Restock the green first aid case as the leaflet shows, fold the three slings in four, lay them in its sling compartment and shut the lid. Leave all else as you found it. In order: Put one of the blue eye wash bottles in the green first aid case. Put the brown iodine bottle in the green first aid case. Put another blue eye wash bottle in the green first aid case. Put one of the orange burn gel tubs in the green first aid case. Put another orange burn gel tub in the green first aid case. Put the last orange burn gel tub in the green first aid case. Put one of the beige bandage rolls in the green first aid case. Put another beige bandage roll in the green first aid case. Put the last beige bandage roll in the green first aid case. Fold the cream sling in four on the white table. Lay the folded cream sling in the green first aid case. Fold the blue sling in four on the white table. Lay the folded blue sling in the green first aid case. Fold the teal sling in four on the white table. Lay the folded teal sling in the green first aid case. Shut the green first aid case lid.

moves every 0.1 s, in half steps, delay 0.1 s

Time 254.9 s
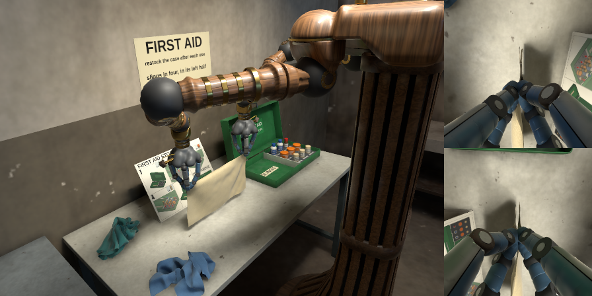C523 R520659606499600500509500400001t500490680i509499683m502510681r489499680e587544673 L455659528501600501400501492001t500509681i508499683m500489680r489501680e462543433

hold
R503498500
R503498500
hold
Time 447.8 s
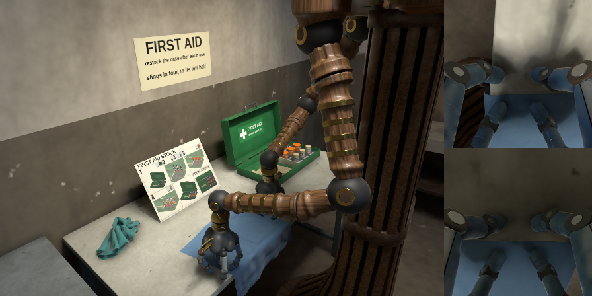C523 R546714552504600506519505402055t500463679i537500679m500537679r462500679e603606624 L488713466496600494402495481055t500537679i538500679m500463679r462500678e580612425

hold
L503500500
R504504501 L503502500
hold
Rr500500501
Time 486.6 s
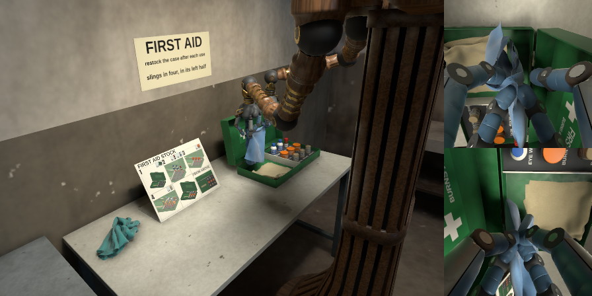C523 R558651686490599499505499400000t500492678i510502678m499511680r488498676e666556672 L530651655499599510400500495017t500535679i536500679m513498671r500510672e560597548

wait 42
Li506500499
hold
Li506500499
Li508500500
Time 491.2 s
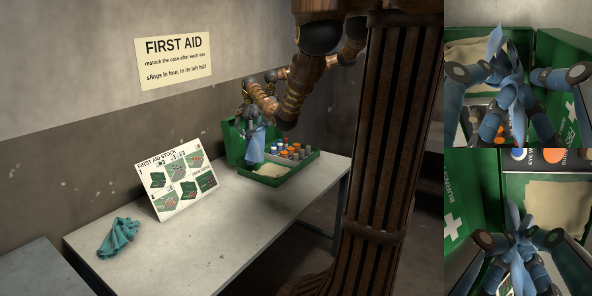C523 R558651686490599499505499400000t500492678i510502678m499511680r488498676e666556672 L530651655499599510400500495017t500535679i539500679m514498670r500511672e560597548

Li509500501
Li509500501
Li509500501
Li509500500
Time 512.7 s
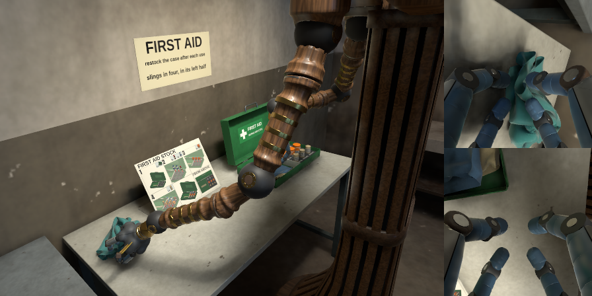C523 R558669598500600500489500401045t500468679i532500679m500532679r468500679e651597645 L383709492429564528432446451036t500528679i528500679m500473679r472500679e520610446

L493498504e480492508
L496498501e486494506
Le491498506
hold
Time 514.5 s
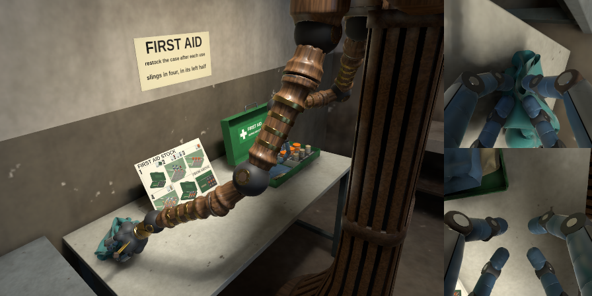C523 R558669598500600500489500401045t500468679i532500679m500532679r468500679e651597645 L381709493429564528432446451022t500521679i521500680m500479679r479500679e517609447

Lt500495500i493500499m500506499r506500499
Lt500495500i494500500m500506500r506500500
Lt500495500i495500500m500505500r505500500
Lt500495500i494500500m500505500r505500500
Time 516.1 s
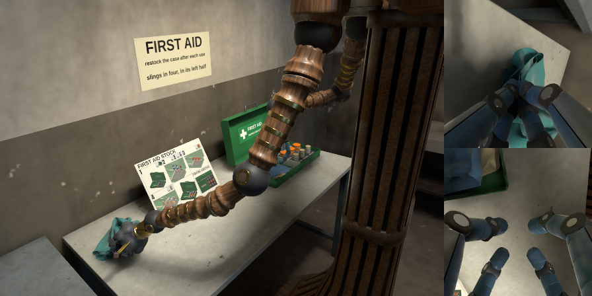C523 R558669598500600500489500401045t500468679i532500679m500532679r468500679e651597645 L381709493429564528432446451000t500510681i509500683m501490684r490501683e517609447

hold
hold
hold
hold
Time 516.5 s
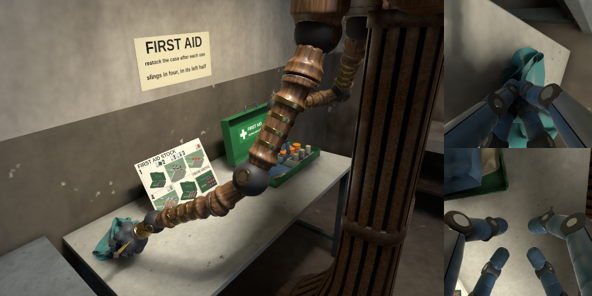C523 R558669598500600500489500401045t500468679i532500679m500532679r468500679e651597645 L381709493429564528432446451000t500510681i509500683m501490684r490501683e517609447

hold
hold
hold
hold
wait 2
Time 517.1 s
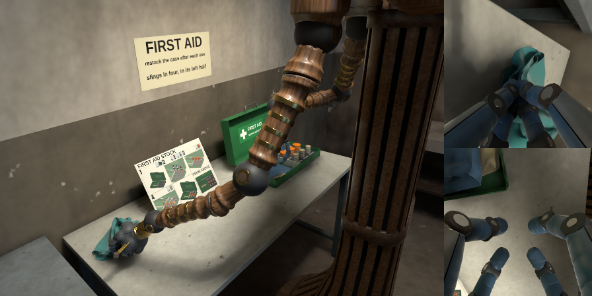C523 R558669598500600500489500401045t500468679i532500679m500532679r468500679e651597645 L381709493429564528432446451000t500510681i509500683m501490684r490501683e517609447

hold
L503492500
L504486499
L506476497e513506496
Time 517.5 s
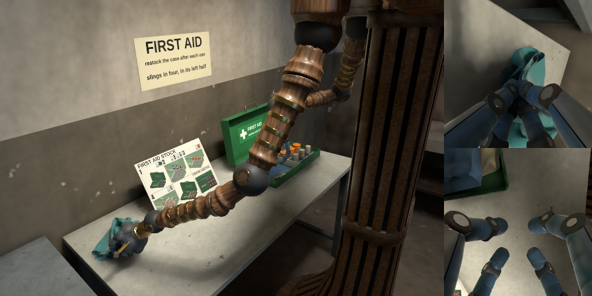C523 R558669598500600500489500401045t500468679i532500679m500532679r468500679e651597645 L381709493429564528432446451000t500509681i509500683m501490684r490501683e517609447

L506466497e521508493
L509458497501502499500e523508489
L510454499
L509452497501500499500
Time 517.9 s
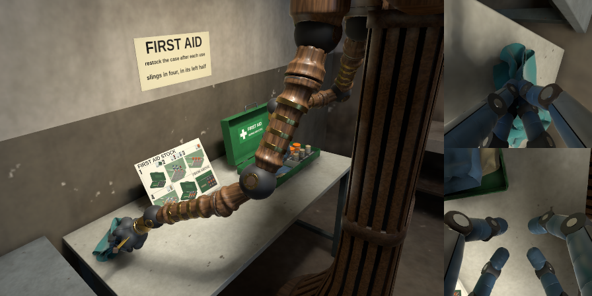C523 R558669598500600499489500401045t500468679i532500679m500532679r468500679e651597645 L382702492429565528431446451000t500509681i509500683m501490684r490501683e522611445

L510452496501500496500
L511454497501502496500
L511454497501504496500
L514454497503502494500e510500487
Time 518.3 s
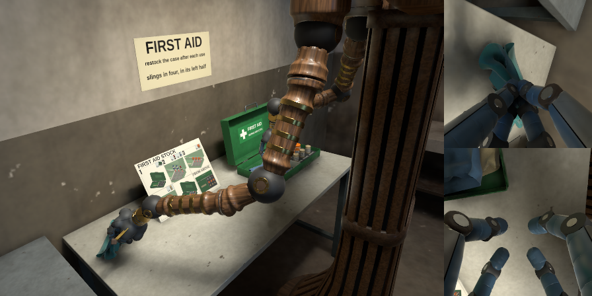C523 R558669598500600499489499401045t500468679i532500679m500532679r468500679e651597645 L384693492431566529430448451000t500509681i509500683m501490684r490501683e528612442

L513454496503502494500e510500490
L513458499503502494500e504498490
L510462499501502496500e500496489
L507474499500502497500e497496491
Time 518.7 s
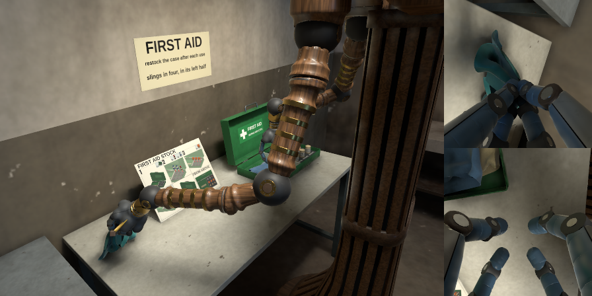C523 R558669598500600500489500401045t500468679i532500679m500532679r468500679e651597645 L386684491434568531427452451000t500509681i509500683m501490684r490501683e531612439

L504484499
L504490501501500499500
L503496500
hold
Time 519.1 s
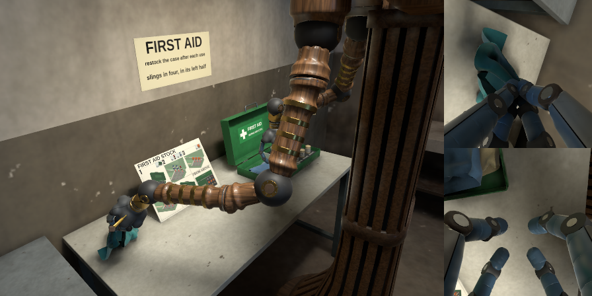C523 R558669598500600500489500401045t500468679i532500679m500532679r468500679e651597645 L388679491436570532426454451000t500509681i509500683m501490684r490501683e531612438

hold
hold
hold
hold
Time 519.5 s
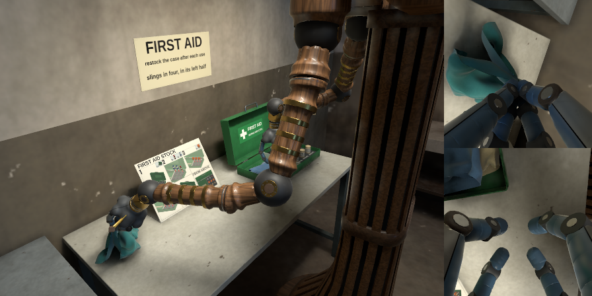C523 R558669598500600500489500401045t500468679i532500679m500532679r468500679e651597645 L388679491436570532426454451000t500509681i509500684m500490684r491500683e531612438

hold
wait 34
L506492500500502500500
L508484500501502499500
L511474497503502497500
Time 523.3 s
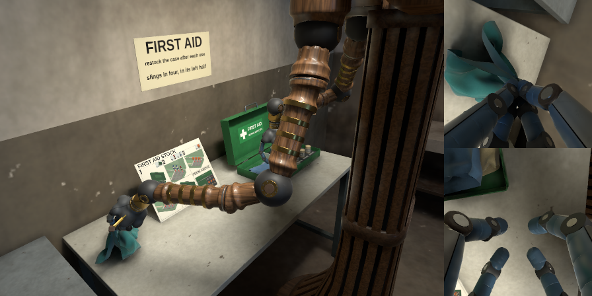C523 R558669598500600500489500401045t500468679i532500679m500532679r468500679e651597645 L388679491436570533426454452000t500509681i510500684m500490684r491500683e531612437

L516464496503504494500
L518456496504504493500e504496484
L521450496506504494500e506498486
L523448497506506494500e504494482
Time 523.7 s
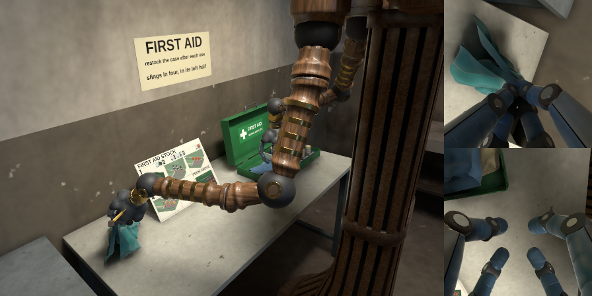C523 R558669598500600500489500401045t500468679i532500679m500532679r468500679e651597645 L391670491439571536423459452000t500509681i510500684m500490684r491500683e533611434

L523448497504506493500
L521448499504506493500
L521448496504506493500
L521448496506506492500e494488480
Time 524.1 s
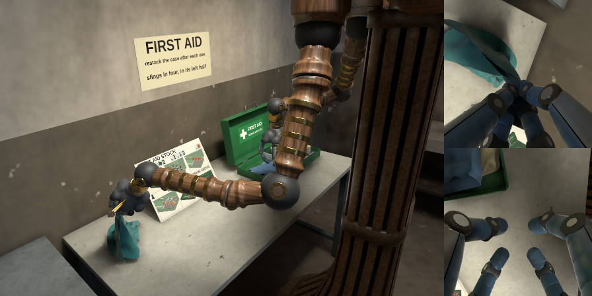C523 R558669598500600500489500401045t500468679i532500679m500532679r468500679e651597645 L396659490444572541419464454000t500509681i510500684m500490684r491500683e535610430

L521448496506504492500
L523450497504504493500
L523450497504506493500
L523448497507506493500
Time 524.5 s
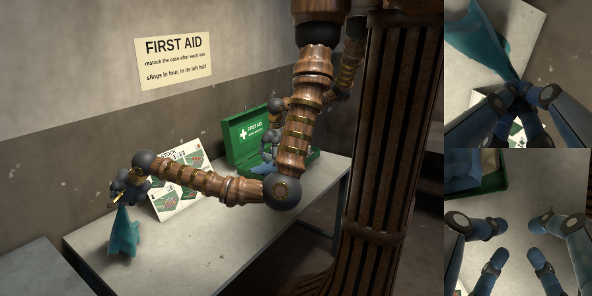C523 R558669598500600500489500401045t500468679i532500679m500532679r468500679e651597645 L401649490450574545416470455000t500509681i510500684m500490684r491500683e535608426

L521448496507506493500e492486480
L523448497504506493500e489488483
L524448499504506493500e489486480
L525452500504506493500e490486482
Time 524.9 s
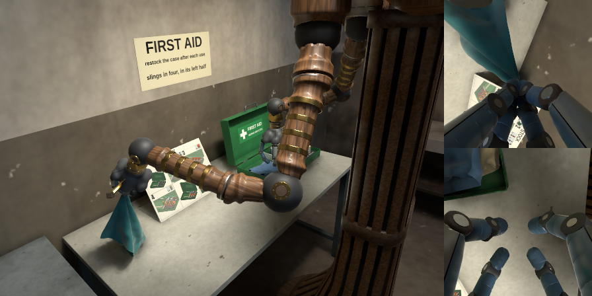C523 R558669598500600500489500401045t500468679i532500679m500532679r468500679e651597645 L405639489454574549413475457000t500509681i510500684m500490684r491500683e534605421

L530454504506506492500
L534456509506506492500
L537460512504506490500
L540464514503504492500
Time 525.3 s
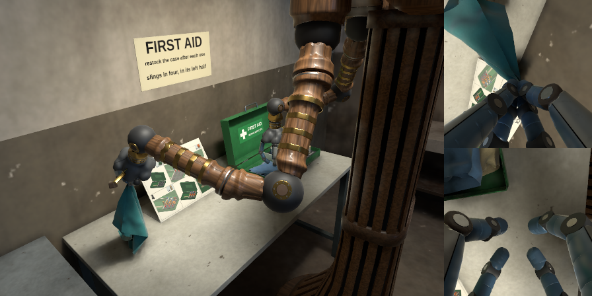C523 R558669598500600500489500401045t500468679i532500679m500532679r468500679e651597645 L412628490461575554410483460000t500509681i510500684m500490684r491500683e533603417

L541464516504504493500
L541464516504506490500e497496497
R503498500 L540464514504506490500
L540466514503506492500
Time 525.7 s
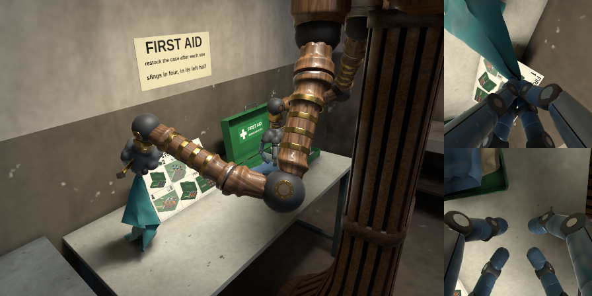C523 R558669598500600500489500401045t500468679i532500679m500532679r468500679e651597645 L421620494468576557408490462000t500509681i510500684m500490684r491500683e534602416

L540466514503504492500
L541464516504504490500
L541464516506506492500
L540464514504506493500
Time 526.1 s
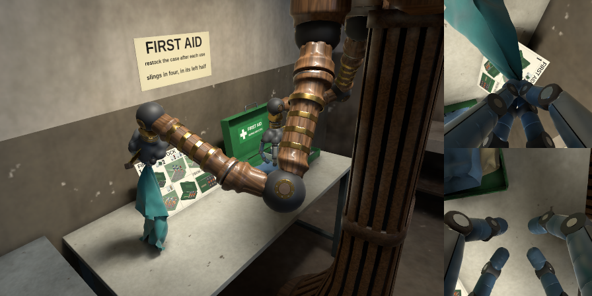C523 R558669598500600500489500401045t500468679i532500679m500532679r468500679e651597645 L429613497475576560406497465000t500509681i510500684m501490684r491500683e534600414

L540466514503506492500e490496499
L541466516504506490500
L539466517504506490500
L540464514503504492500
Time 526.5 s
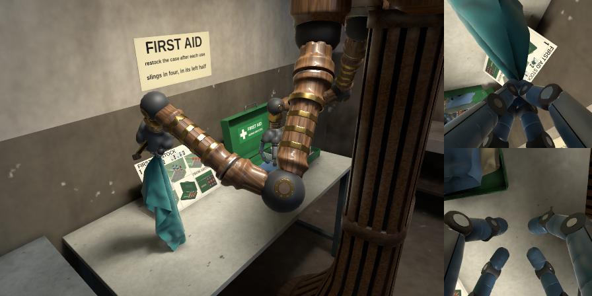C523 R558669598500600500489500401045t500468679i532500679m500532679r468500679e651597645 L438606501482575563405503468000t500509681i510500684m501490684r491500683e533599413

L541464516503504492500
L542468517503506492500
L541472521504506490500
L541476527503508489500e483496506
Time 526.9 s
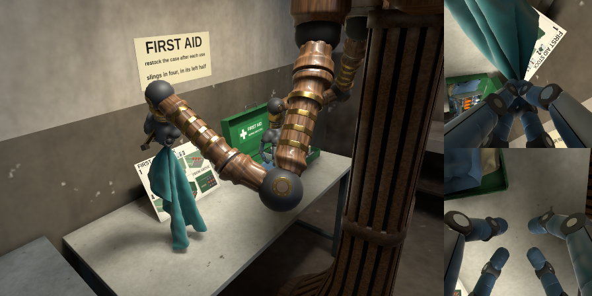C523 R558669598500600500489500401045t500468679i532500679m500532679r468500679e651597645 L445599504487575565405509471000t500509681i510500684m501490684r491500683e531598411

L541482530501508490500e480498508
L539486534500508492500e479496507
L539488537499508490500e476494507
L539490537500508489500e476494510
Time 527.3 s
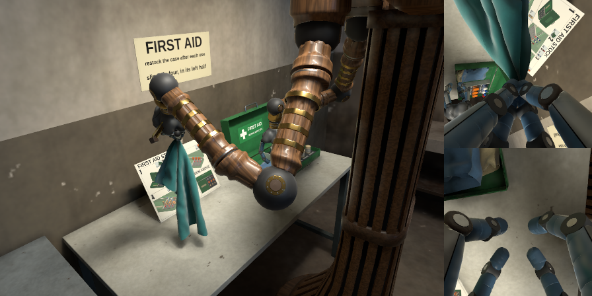C523 R558669598500600500489500401045t500468679i532500679m500532679r468500679e651597645 L455595512498575566404517477000t500509681i510500684m501490684r491500683e528597412

L539492537500508489500e477496511
L539490537499508490500e474496511
L539490537500508492500e476498513
L539490537501508490500e477498514
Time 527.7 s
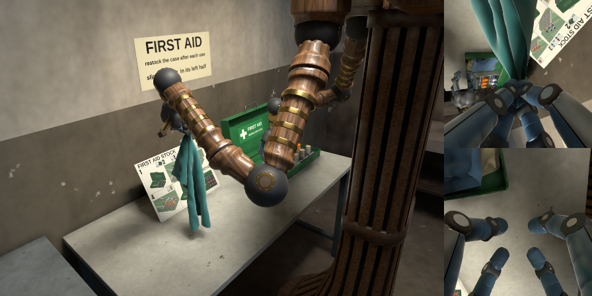C523 R558669598500600500489500401045t500468679i532500679m500532679r468500679e651597645 L462594520506575565405524482000t500509681i510500684m501490684r491500683e523596414

L539490537500508489500e476496515
L535492533499506490500e476496515
L531494526499506493500e480498514
L524494519500506494500
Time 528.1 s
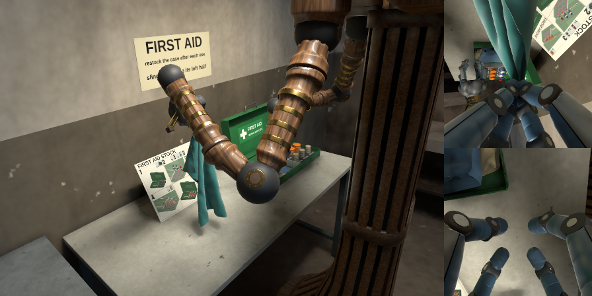C523 R558669598500600500489500401045t500468679i532500679m500532679r468500679e651597645 L471592528516575564406532487000t500509681i510500684m501490684r491500683e518595417

L514496511
L507498504
hold
hold
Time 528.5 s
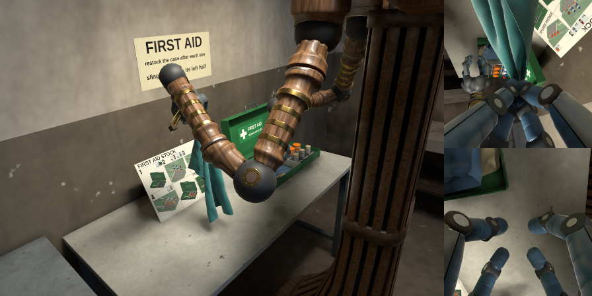C523 R558669598500600500489500401045t500468679i532500679m500532679r468500679e651597645 L473591531519574564406534489000t500509681i510500684m501490684r491500683e517595419

hold
hold
hold
hold
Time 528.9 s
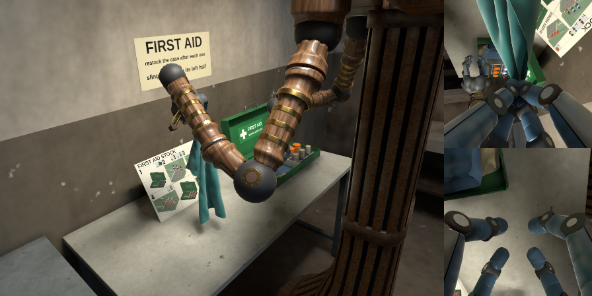C523 R558669598500600500489500401045t500468679i532500679m500532679r468500679e651597645 L473591531519574564406534489000t500509681i510500684m501490684r491500683e517595419

hold
hold
hold
hold
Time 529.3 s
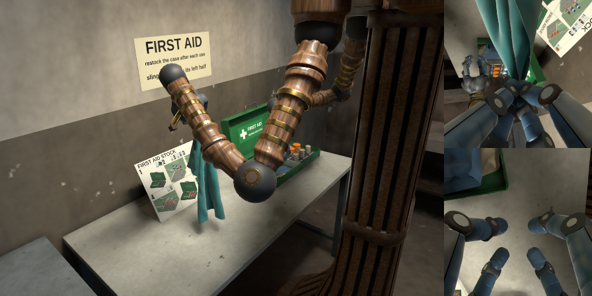C523 R558669598500600500489500401045t500468679i532500679m500532679r468500679e651597645 L473591531519574564406534489000t500509681i510500684m501490684r491500683e517595419

hold
hold
hold
hold
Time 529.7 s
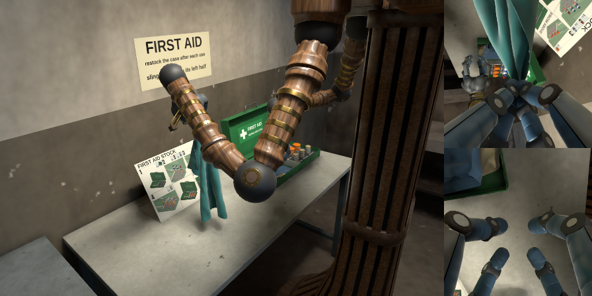C523 R558669598500600500489500401045t500468679i532500679m500532679r468500679e651597645 L473591531519574564406534489000t500509681i510500684m501490684r491500683e517595419

hold
hold
hold
hold
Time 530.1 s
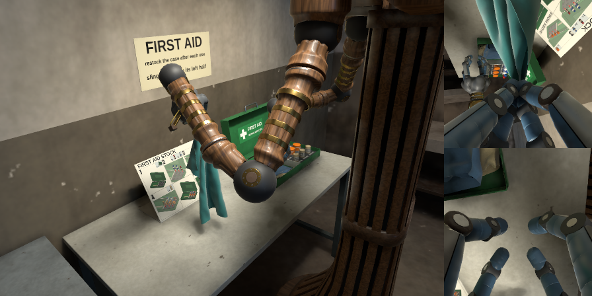C523 R558669598500600500489500401045t500468679i532500679m500532679r468500679e651597645 L473591531519574564406534489000t500509681i510500684m501490684r491500683e517595419

hold
hold
hold
hold
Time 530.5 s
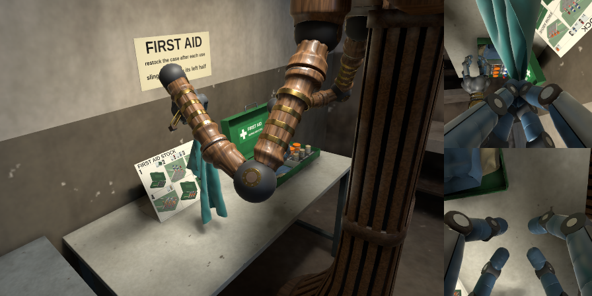C523 R558669598500600500489500401045t500468679i532500679m500532679r468500679e651597645 L473591531519574564406534489000t500509681i510500684m501490684r491500683e517595419

hold
hold
hold
hold
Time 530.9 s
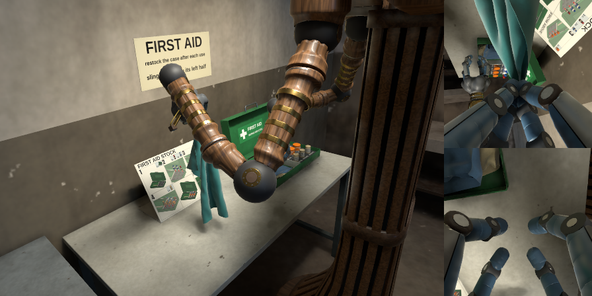C523 R558669598500600500489500401045t500468679i532500679m500532679r468500679e651597645 L473591531519574564406534489000t500509681i510500684m501490684r491500683e517595419

hold
hold
hold
hold
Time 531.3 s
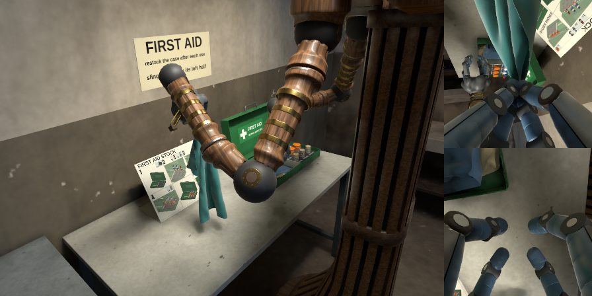C523 R558669598500600500489500401045t500468679i532500679m500532679r468500679e651597645 L473591531519574564406534489000t500509681i510500684m501490684r491500683e517595419

hold
hold
hold
hold
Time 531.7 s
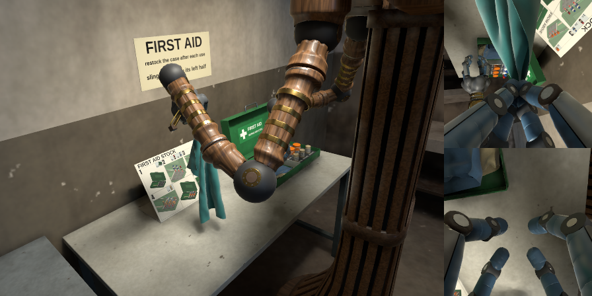C523 R558669598500600500489500401045t500468679i532500679m500532679r468500679e651597645 L473591531519574564406534489000t500509681i510500684m501490684r491500683e517595419

hold
hold
hold
hold
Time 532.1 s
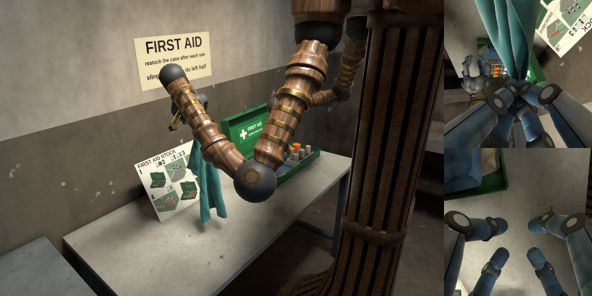C523 R558669598500600500489500401045t500468679i532500679m500532679r468500679e651597645 L473591531519574564406534489000t500509681i510500684m501490684r491500683e517595419

hold
hold
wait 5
R500500500499500501500t500498500i502500500m500503500r498500500 L504496501500502500500
R499498499497498503500t500492500i508500500m500508500r492500500 L504494501501504501500
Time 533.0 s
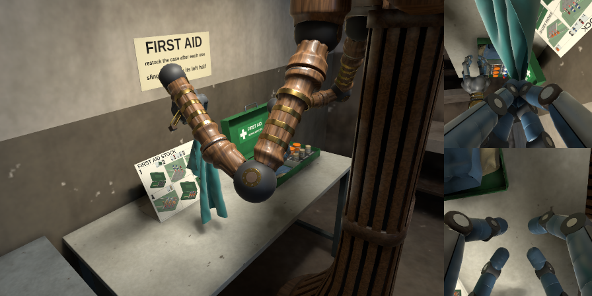C523 R558669598500600500489500401045t500468679i532500679m500532679r468500679e651597645 L473591531519574564406534489000t500509681i510500684m501490684r491500683e517595419

R496498499494498506500t500488500i512500500m500512500r488500500e511502497 L503494500501506501500e487488493
R492498497490496510500m500510500e518500496 L503492500500508503500e480476483
R487496496489494511500 L504488501501510504500e476470481
R487496496486494511500 L504488501501510504500e476472484
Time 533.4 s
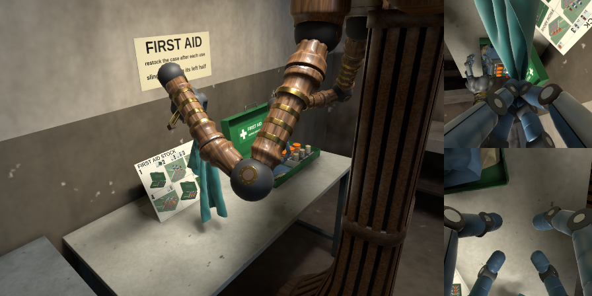C523 R556669598496600495491494401066t500457679i542500679m500542679r458500679e653597645 L473590531521574563406532493000t500509681i510500684m501490684r491500683e514592417

R486498497484494513500 L503488503501512504500e476478493
R486496497484494513500 L503486503503512503500
R487496496484494513500 L504488504503512503500
R486498494484492513500 L503488503501512504500
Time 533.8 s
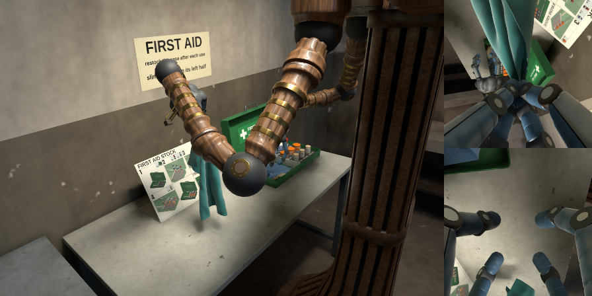C523 R552668596488598484497483402069t500455679i544500679m500544679r456500679e657595645 L473588531525574562405530502000t500509681i510500684m501490684r491500683e509587415

R486496494486492514500 L504486501501512504500
R487496496487494513500 L504488501501512504500
R487498496486494511500 L504488501501512504500
R486498497484494513500 L504488501501512504500
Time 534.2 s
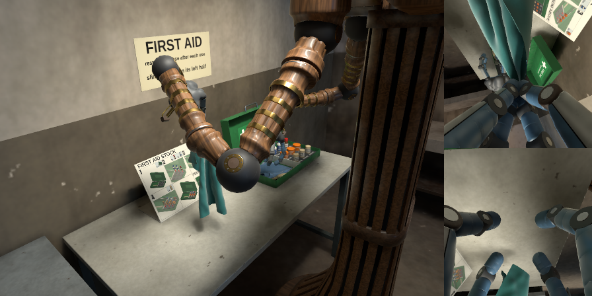C523 R548668595481594472504472404069t500455679i544500679m500544679r456500679e661594646 L474586532528575560404527511000t500509681i510500684m501490684r491500683e506585415

R486496497484494513500 L503488503501512504500
R486498497484494513500 L504488504503512503500
R486498494484494513500e507506490 L506488503503512503500
R484498493486494511500 L504488501501512504500
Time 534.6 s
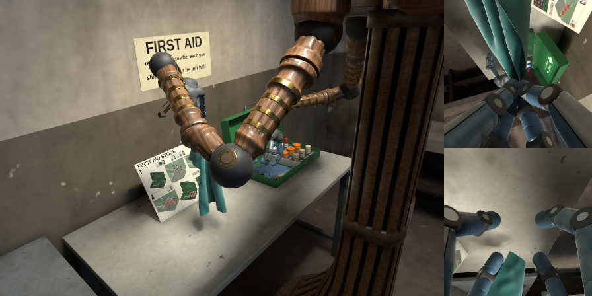C523 R544667593474588460512462408069t500455679i544500679m500544679r456500679e663594645 L474583532532575559405524521000t500509681i510500684m500490684r491500683e502582416

R483498491487494513500 L503488503501512504500
R483500489486496514500 L503488503501512504500
R482502484484496513500 L503488503501512504500
R479504481484496513500 L504488501501512504500
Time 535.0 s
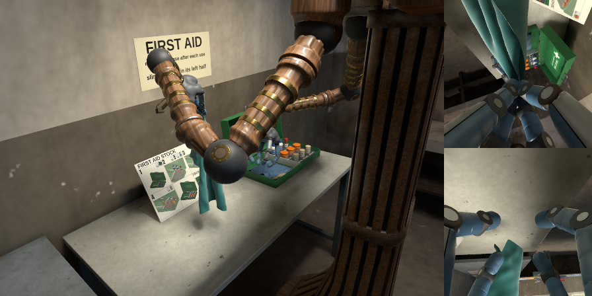C523 R539667591469580450520453414069t500455679i544500679m500544679r456500679e664595643 L474581533535575556407520530000t500509681i510500684m500490684r491500683e498579417

R478506480484496513500 L504488501501512504500
R478506480484496513500 L504488501501512504500
R479504479484496513500 L503488503501512504500
R478504480486496511500 L503488503501512504500
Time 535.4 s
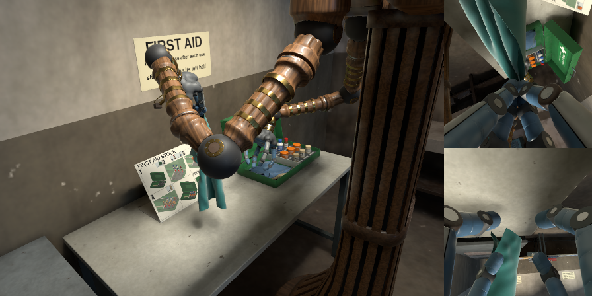C523 R535668587464572440526446420069t500455679i544500679m500544679r456500679e661599640 L474579533537576554409517538000t500509681i510500684m500490684r491500683e495576418

R478506480486496511500 L506486503501512504500
R478506480484496513500 L506486503501512504500
R479504479484498513500 L504488501501512504500
R479506479487498513500 L504488501503512503500
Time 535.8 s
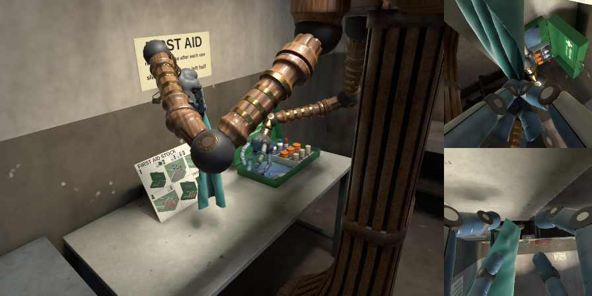C523 R528669581461559430535439429069t500455679i544500679m500544679r456500679e658603635 L475576534540577550413514547000t500509681i510500684m500490684r491500683e491573419

R479506479486496514500 L506488503503512503500
R478504480484496513500 L504488504501512504500
R478506480486496511500 L503488503501512504500
R478506480486496511500 L503488503501512504500
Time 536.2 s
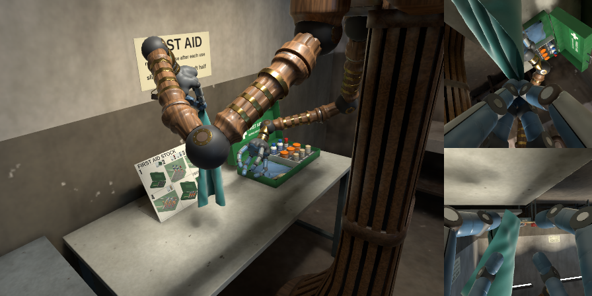C523 R523670576458547422543435437069t500455679i544500679m500544679r456500679e653609628 L475574534542577548418511556000t500509681i510500684m500490684r491500683e488571421

R478506477484496513500 L504488504501512504500
R479506479486496511500 L506486503501512504500
R479504481487498510500 L506488503501512504500
R482504484490498510500 L506490503501510504500e486482506
